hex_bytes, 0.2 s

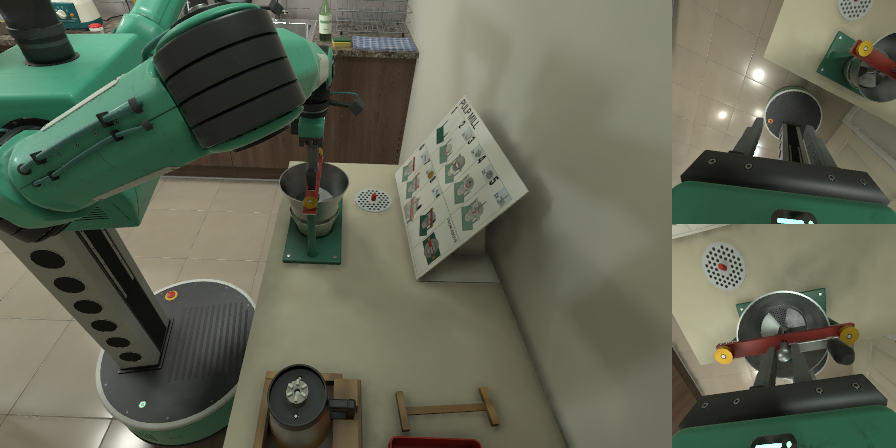R -41 423 647, 0 100 -1, -2 -1 -100, 21. L -215 312 856, 0 100 -1, 24 -1 -97, 60. Base. Camera 624, 1 68 73, 100 -2 0

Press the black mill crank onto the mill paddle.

8007FF80E800800800FFF800800800800800800745800800800
